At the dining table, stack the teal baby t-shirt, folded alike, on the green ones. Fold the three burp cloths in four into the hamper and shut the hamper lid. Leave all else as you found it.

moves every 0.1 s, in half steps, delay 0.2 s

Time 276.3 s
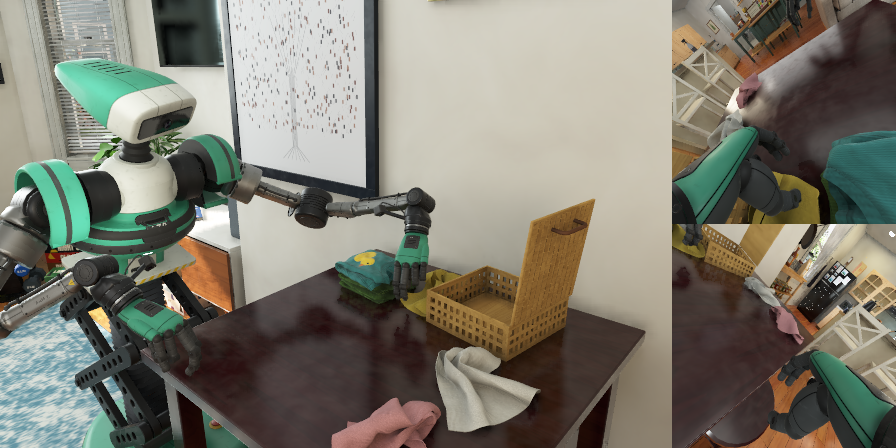C518 R426633456516599493591483463043t515518625i524576625m506576626r490541566l478539560e319625471 L541640542500600501535499594048t515485625i524422626m507422625r490460566l479461559e485608608

L503526505502496498500
L503526505502496498500
L501522504
L502516502
hold
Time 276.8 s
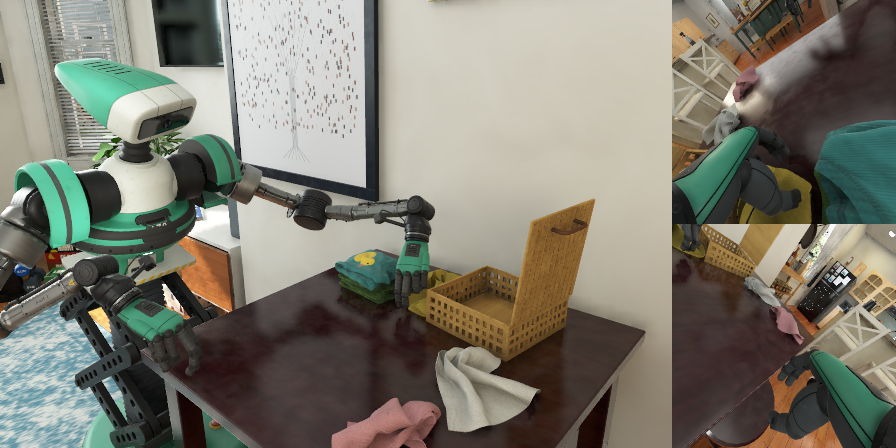C518 R426633456516599493591483463043t515518625i524576625m506576626r490541566l478539560e319625471 L542646543501600502532497595048t515485625i524422626m507422625r490460566l479461559e484609608

hold
hold
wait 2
L500504502
L500506502
L500508500
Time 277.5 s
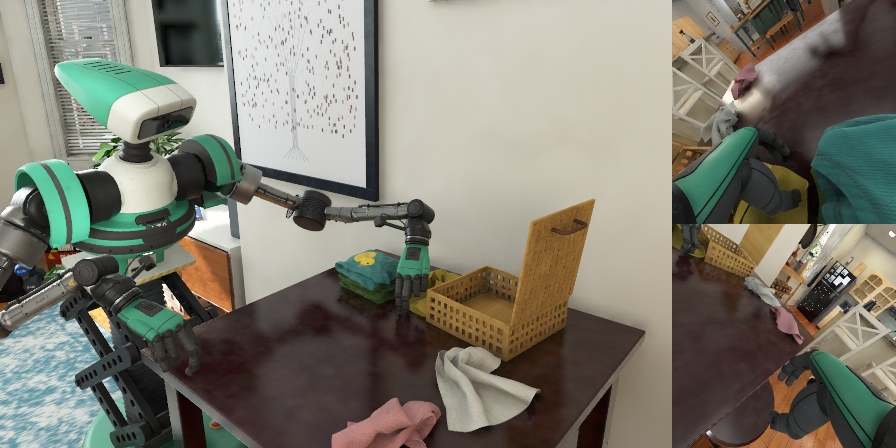C518 R426633456516599493591483463043t515518625i524576625m506576626r490541566l478539560e319625471 L542647543501600503532497595048t515485625i524422626m507422625r490460566l479461559e484610608

L500508500
L500508500
Lt500497500i500503500m500503500
L500508502t500495499i500502500m500502500
L501508506t501489498i500505499m500504499r500499498l500500498
L503508509t501485497i500508499m500506498r500500497l501500497
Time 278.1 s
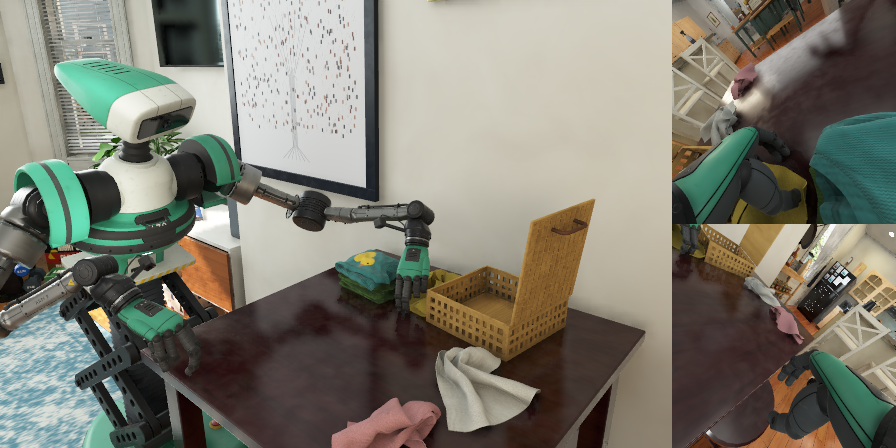C518 R426633456516599493591483463043t515518625i524576625m506576626r490541566l478539560e319625471 L542648543501600502532498595046t515484625i524422625m506423625r490460566l479461559e483610608

L503508509m500506499r500500497
L503506509t501488498i499509499m500507499r500500497l501499497
L503506509t500495500r500500497
L503506507t500494499i499507499m500505499r500500497l500500498
L503506507t500498500i500504500m500504500r500500497l500500498
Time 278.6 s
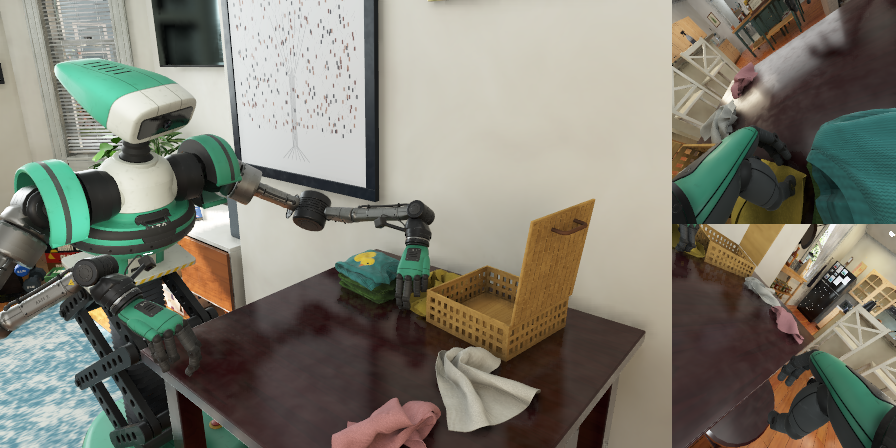C518 R426633456516599493591483463043t515518625i524576625m506576626r490541566l478539560e319625471 L542648545500600502532498595020t516466622i523431624m506432624r490460562l479460555e483610609

L503506509t500493498i500506499m500505499l500500498
L503506509i500505499m500505499r500499498l500499498
L503506509t500494498i500505499r500499498
Li500504500m499503500l500499499
L501506506t500497500m499503500r499499499l500499499
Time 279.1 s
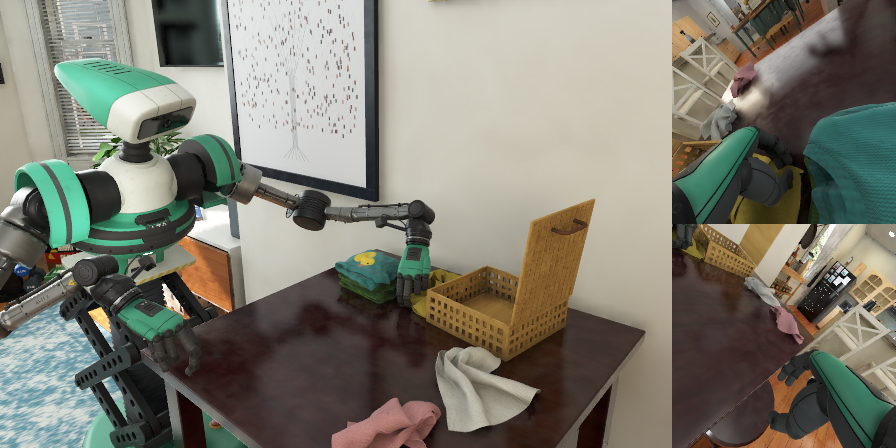C518 R426633456516599493591483463043t515518625i524576625m506576626r490541566l478539560e319625471 L543649546501600502532498595005t516459620i523439623m506439622r490459558l479460552e483610609

L503506507i500503500
L503508509t500497500i500503500m500503500r500499499
L503508507t500497500i500504500m500503500r500498499
Lt500497500m500503500
Lt500496499i499504499m500504499
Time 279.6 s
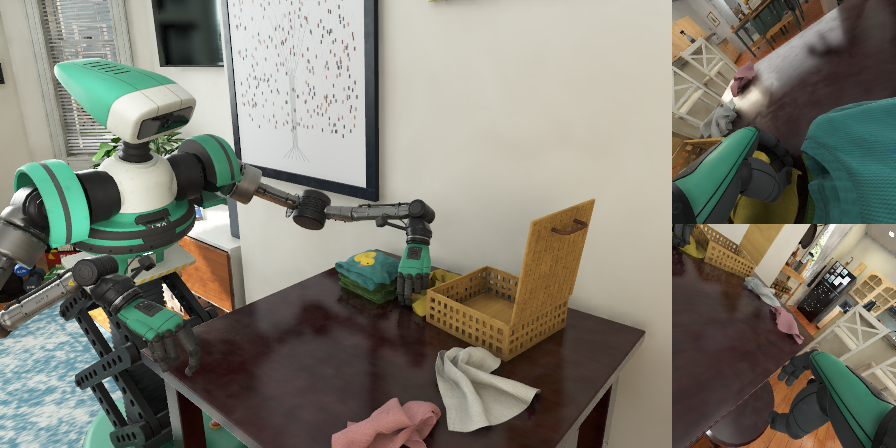C518 R426633456516599493591483463043t515518625i524576625m506576626r490541566l478539560e319625471 L543649548501600502532498595000t516455620i523442623m506442623r490458557l478459551e483610610

L500508502502500500500t500495498i499504499
Lm500505498
hold
Li500503499
Lt500495498
hold
L502504502
R500498500502500500500 L506492501498498500500
R500496500504502501500 L513476498496494499500i499503499
R500492500506502499500 L518456493494492501500
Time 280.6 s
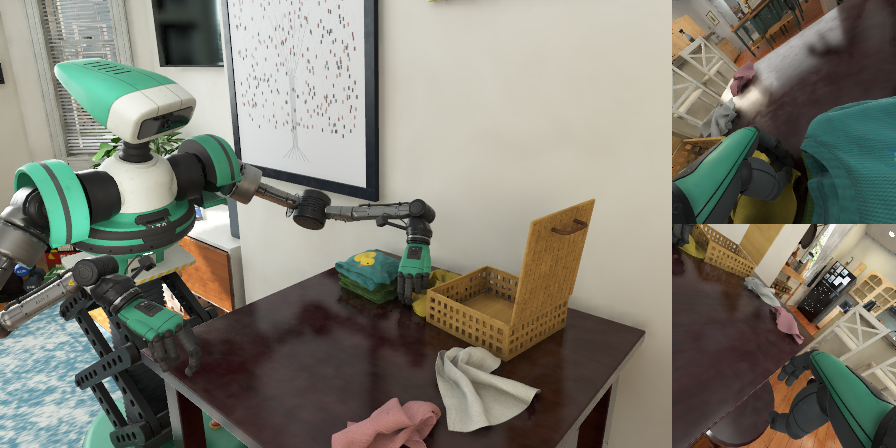C518 R426633456516599494591483463043t515518625i524576625m506576626r490541566l478539560e319625471 L543649548500600503532497595000t516454621i523445623m506444623r490457556l478459551e483609610

R498490500508502499500 L518442491491490503500
R498488500510502500500 L518432491491490503500
R500488500511502498500 L515424495491488503500
R500490498513502496500 L509420496487484502500
R502490498515504497500 L505418497487482502500t500494498
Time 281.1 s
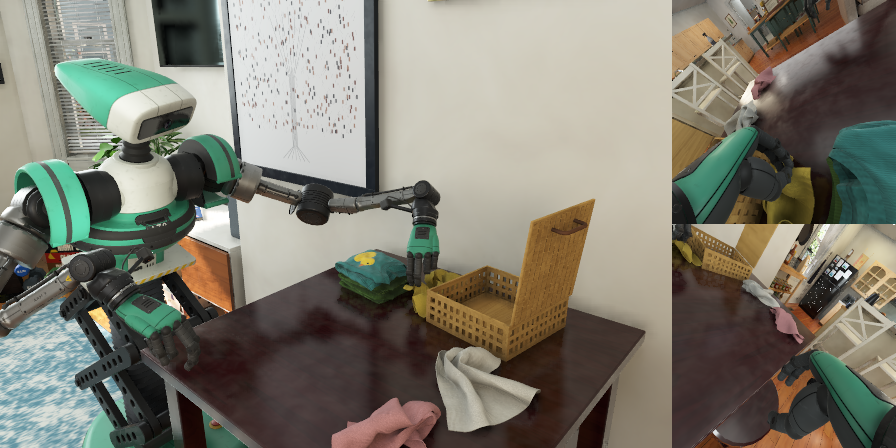C518 R426630456516599500591485460043t515518625i524576625m506576626r490541566l478539560e320625470 L548636546499600497525503597000t516454621i523446623m506444623r490457556l478459551e486605608

R504490501515504497500 L503416496488482500500
R506488501515502495500 L503414496488482500500
R506490501517502495500 L500418498487480502500
R506492501517504495500 L498422498487480502500i500503499m500505498
R506490501515504495500 L494428497488482500500
